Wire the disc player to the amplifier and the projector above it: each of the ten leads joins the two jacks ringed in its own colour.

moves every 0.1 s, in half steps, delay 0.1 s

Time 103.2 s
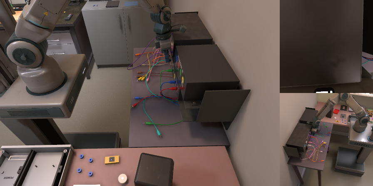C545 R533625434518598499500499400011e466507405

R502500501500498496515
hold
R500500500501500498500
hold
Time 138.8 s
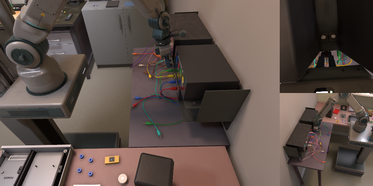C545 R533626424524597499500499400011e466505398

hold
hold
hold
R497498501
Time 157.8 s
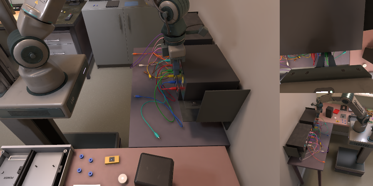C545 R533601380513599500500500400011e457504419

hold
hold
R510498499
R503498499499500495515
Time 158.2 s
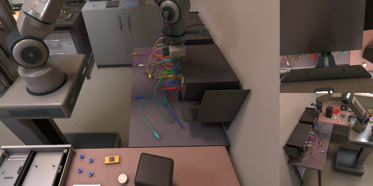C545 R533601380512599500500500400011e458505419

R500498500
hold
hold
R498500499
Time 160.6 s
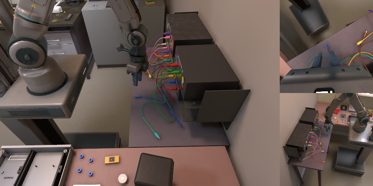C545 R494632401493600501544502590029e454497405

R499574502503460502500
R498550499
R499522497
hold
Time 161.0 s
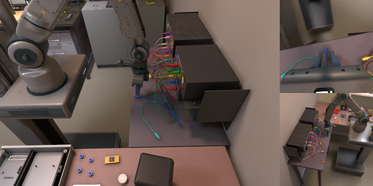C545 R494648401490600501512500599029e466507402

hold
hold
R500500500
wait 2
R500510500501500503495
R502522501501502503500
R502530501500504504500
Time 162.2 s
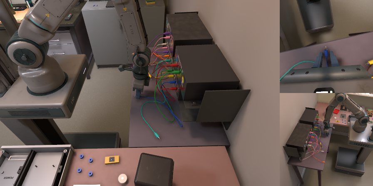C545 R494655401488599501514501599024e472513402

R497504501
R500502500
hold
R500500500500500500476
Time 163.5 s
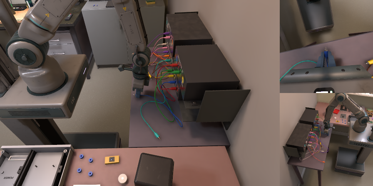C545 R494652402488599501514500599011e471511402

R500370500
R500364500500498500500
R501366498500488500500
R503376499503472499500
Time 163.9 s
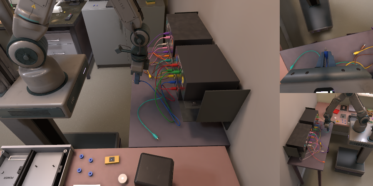C545 R494627402489599502514500599011e452495402

R504410500505440496500
R507442500507408492500
R507464500508390491500
R507468500508388491500
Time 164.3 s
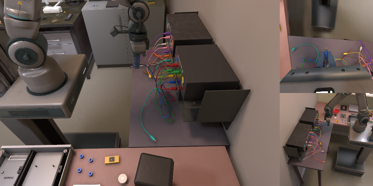C545 R494608402492600501475497597011e438487397

R509470501505388491500
R511470502503388490500
R515474502502388489500
R518474501499388490500
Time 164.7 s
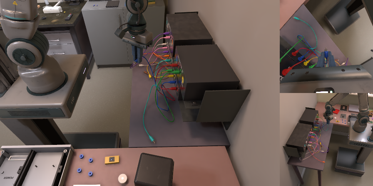C545 R496602401497600501418497557011e432484393

R522480501499388490500
R527484502496388491500
R530492501494388490500
R531496502493388492500
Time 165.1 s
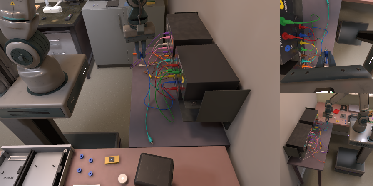C545 R501597402504600500404504471011e430483390

R531500502492388491500
R531504502490388490500
R533508503489394491500
R537510503489408491500e525510496
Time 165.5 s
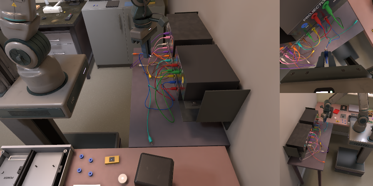C545 R507597402511599500454505411011e433484388

R536514502491440495500
R530516501495470497500
R518512501498488499500
hold
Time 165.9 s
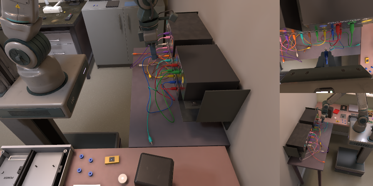C545 R514599402514599500499500400011e439487387

hold
hold
hold
R519504499
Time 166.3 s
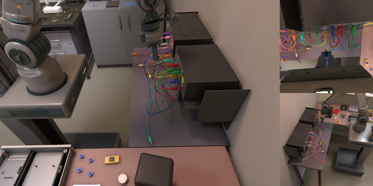C545 R515600402514599500501500400011e440487387

R539508500500502500500
R557512501
R562510501
R550504501
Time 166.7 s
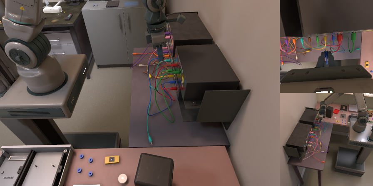C545 R522602402514599500500500400011e446490386

R535502499
R523500500
R516500500
R513500501
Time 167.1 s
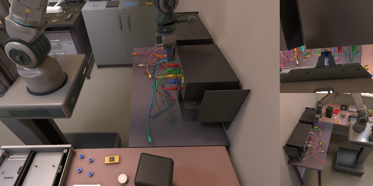C545 R530602402514599500500500400011e452494386

R513498501
R518498501
R522498501
R523498500500500496500
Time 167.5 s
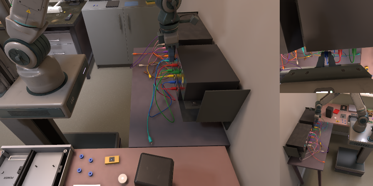C545 R531602402513599499500499400011e454495386

R523498500
hold
hold
R511498502
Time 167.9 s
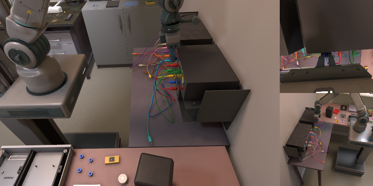C545 R533602402512599499500499400011e455496386

R504498500501500494515
R502498501500500496500
hold
hold
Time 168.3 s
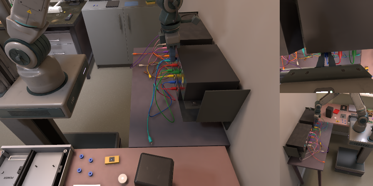C545 R533602402513599500500500400011e454495386

hold
hold
R496500500
R480496498
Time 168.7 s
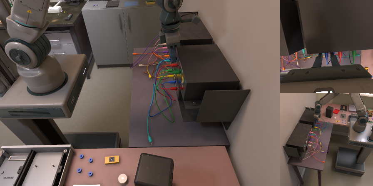C545 R533602402514599499500499400026e454495386

R460490502
R427482518500504500500
R404480539502512501500
R403486569505536503500
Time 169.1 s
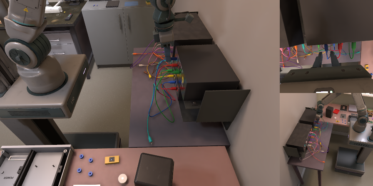C545 R525600404514599499499500400026e447491387

R417494588508560507482
R439500598510582510500
R451502597510594510500
R458504593508602509500
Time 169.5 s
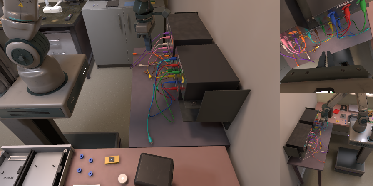C545 R509598418512599499470503405006e437486394

R460506593507602511500
R464506595506602510500
R464508595503602511500
R462512594501604510500e503516562
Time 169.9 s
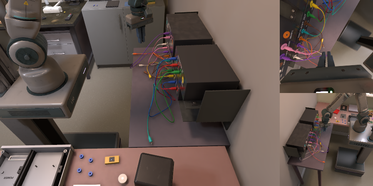C545 R501599437504600499415504448006e438488404

R463522592501604510500
R464538586498602511500
R469554577496602511500
R476572562494602510500
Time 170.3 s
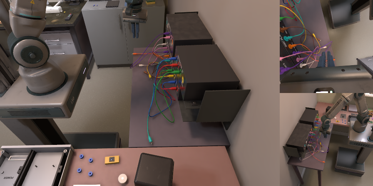C545 R492604459496600500404496527006e439492417

R480584546492602509500
R487594530491602508500
R493600517488600509500
R498612508489588507500e532568565
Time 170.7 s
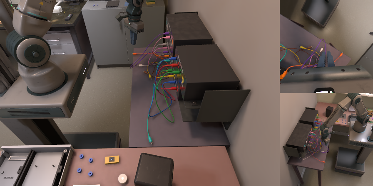C545 R488618469489599499439494579006e444502431

R499620502492572507500e537574560
R498610499495546504500e537570544
R501588498497522501500e534558529
R506556497
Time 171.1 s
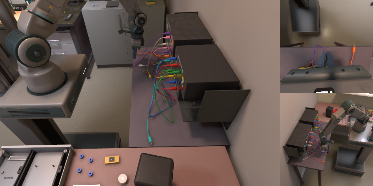C545 R488644471483599500496500600006e452516443

R512530495
R522510494
R532502493
R538500490
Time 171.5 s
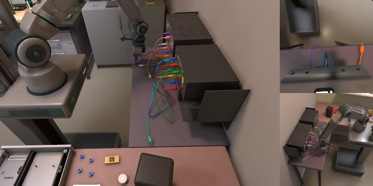C545 R489652470484599500499500600006e456522445

R536500490500500500518
R525498493
R513498498
hold
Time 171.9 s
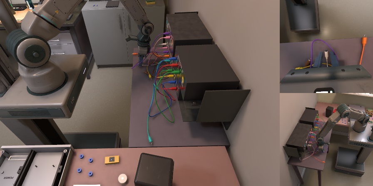C545 R497652468484599500499500600024e459524444

hold
hold
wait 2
R502508501501502494500
R503516502500502488500
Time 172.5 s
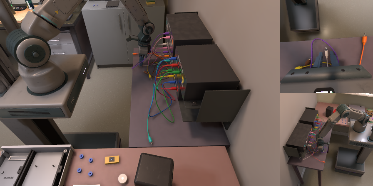C545 R498652468484599500499500600024e460524444

R502518501
R500516500
R500510500
hold
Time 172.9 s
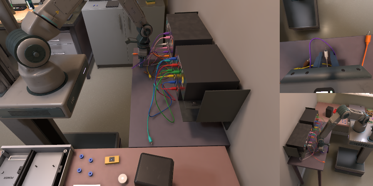C545 R498656468489599499500500600024e459526445

hold
R500500500501500498476
hold
R500500500500500500500
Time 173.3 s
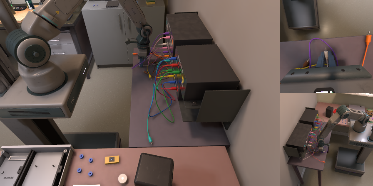C545 R498656468489599500500500600011e459526445

hold
hold
hold
R500482500
R500458500
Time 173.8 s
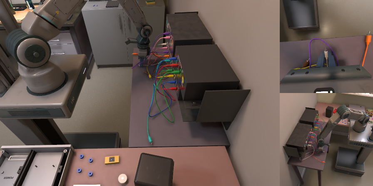C545 R498656468489599500500500600011e459526445

R500420500
R499392497
R501372498
R501368498
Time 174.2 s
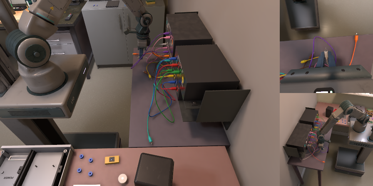C545 R498642469489599500500500600011e454516442

R502368501500492500500
R501376503501480498500
R502404504505446496500e468460468
R504438505506414494500
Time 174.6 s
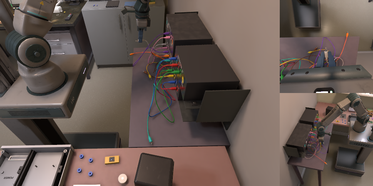C545 R498612469491600500489499599011e444503433

R506460506507396492500
R508466507507392492500
R507468508507392492500
R507470511504392493500
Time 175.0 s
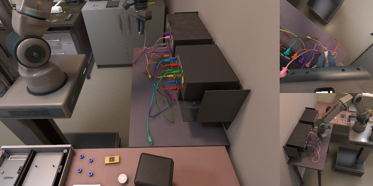C545 R499604470495600499432497573011e442498427

R510472515502392492500
R513474517501390491500
R516480521500390493500
R518486524498392492500
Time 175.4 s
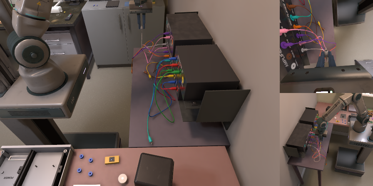C545 R502598473502600500400502495011e443496422

R519494527496392491500e516508500
R519498527496392491500e517510503
R520500525493392492500
R523502525491394492500
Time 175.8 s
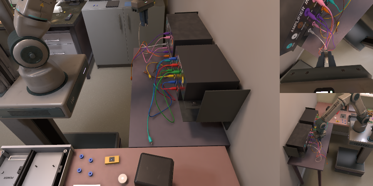C545 R506596479507600500432505426011e447498422

R527506525491400492500
R530510524492410493500
R531514518496440495500
R529516510498472496500
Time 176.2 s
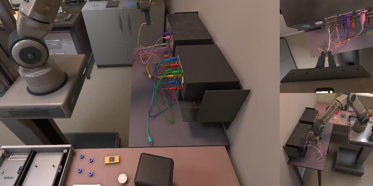C545 R510598483512599500488501401011e453502422

R517510503
R506504501500498500500
hold
hold
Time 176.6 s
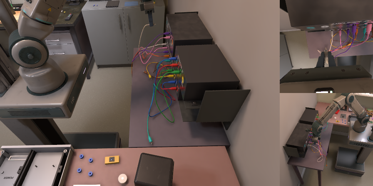C545 R514600484513599500501500400011e456505422

hold
hold
hold
hold
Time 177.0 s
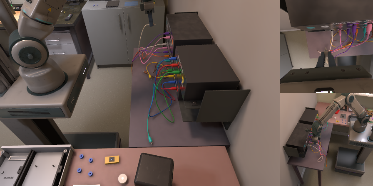C545 R514600484513599500501500400011e456505422

R520504498
R542510499498500499500
R561514498
R563510499
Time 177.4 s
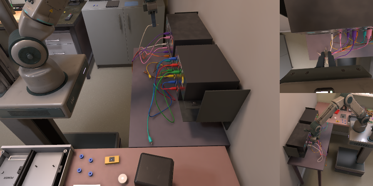C545 R520601484513599499501499400011e458507423

R552504498
R538502499
R523502500
R516500500
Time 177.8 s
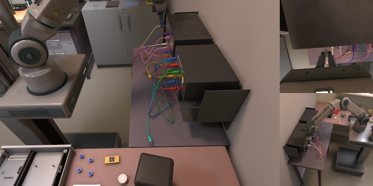C545 R530602484513599499501499400011e464514425

R513498501
R513498501
R518498501
R522498501
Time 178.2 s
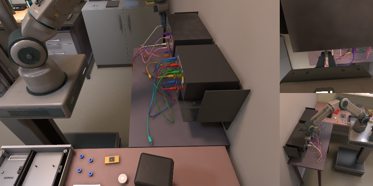C545 R531602484512599499501499400011e466516425

R527500502
R526500503502500497500
hold
hold
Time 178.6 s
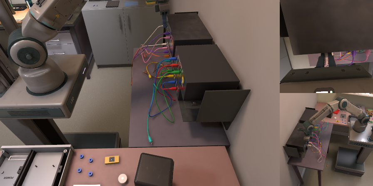C545 R533602484511599499500499400011e467518426

hold
hold
hold
hold
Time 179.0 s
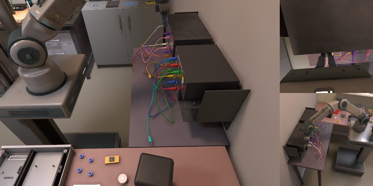C545 R533602484511599499500499400011e468518426

hold
hold
hold
hold
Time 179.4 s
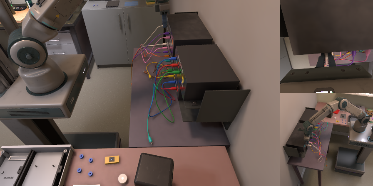C545 R533602484511599499500499400011e468518426

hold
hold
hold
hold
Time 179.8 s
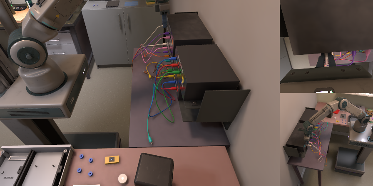C545 R533602484511599499500499400011e468518426

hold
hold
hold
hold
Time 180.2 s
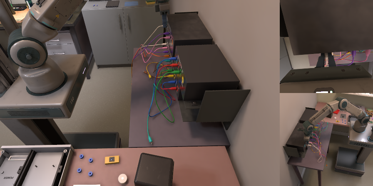C545 R533602484511599499500499400011e468518426

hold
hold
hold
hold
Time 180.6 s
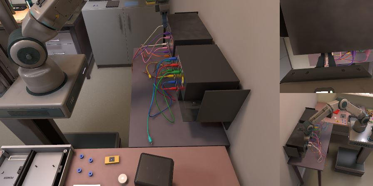C545 R533602484511599499500499400011e468518426

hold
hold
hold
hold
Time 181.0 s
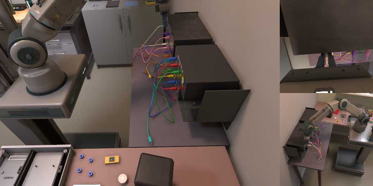C545 R533602484511599499500499400011e468518426

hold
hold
R511498502
R503498502501500494515
